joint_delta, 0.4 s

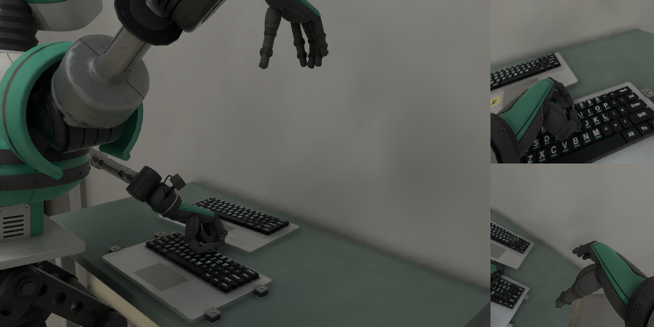R joints 10 123 29 115 113 -72 39, 418 -264 454, 0 0 -100, 100 0 0, 96, tips 15 -12 123, 21 106 124, 4 106 125, -13 107 122, -28 104 102. L joints 57 29 -93 116 7 -64 110, 384 -98 17, 2 -48 -88, -100 0 -2, 5, tips 18 -31 105, 18 -59 108, 6 -43 69, -10 -41 63, -21 -39 57. Torso joints 269. Base. Camera -252 -855 500, 67 69 -26, 72 -69 2

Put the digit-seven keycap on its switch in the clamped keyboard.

R501499499500500500499500 L533469492507555422472520t497515502i498484499m500500504r500500502l500500502
